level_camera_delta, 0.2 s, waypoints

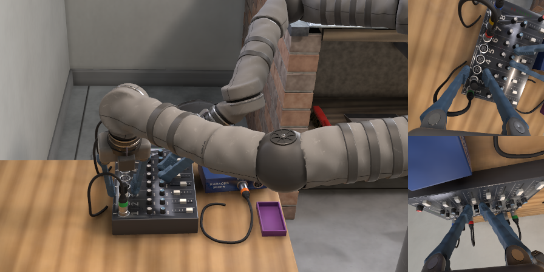R -51 844 1174, -65 76 -5, 8 0 -100, 17. L -139 832 1094, -8 95 30, 97 1 22, 33. Camera 1727, 2 54 84, 100 -4 0

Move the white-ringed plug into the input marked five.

R500510500500501498501 L503503482500500499500
